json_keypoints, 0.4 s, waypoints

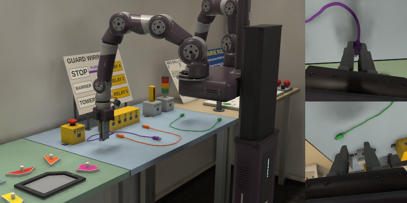R 394 -290 164, 33 -5 -94, 14 99 0, 34. L 410 334 73, -3 1 -100, -97 23 3, 15. Base. Camera -800 1647 640, 57 -79 -23, -81 -59 1
{"right": {"points": [354.7, -284.1, 276.7, 390.5, -316.9, 163.6, 398.1, -263.2, 163.5]}, "left": {"points": [413.4, 332.7, 193.4, 392.7, 338.3, 74.1, 426.6, 330.4, 72.9]}, "base": [0.0, 0.0, 0.000]}

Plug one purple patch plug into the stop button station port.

{"right": {"points": [354.9, -284.1, 276.6, 390.6, -316.8, 163.5, 398.3, -263.2, 163.4]}, "left": {"points": [426.4, 329.2, 191.3, 433.5, 337.1, 71.3, 448.8, 324.4, 73.1]}, "base": [0.2, 0.0, 0.001]}
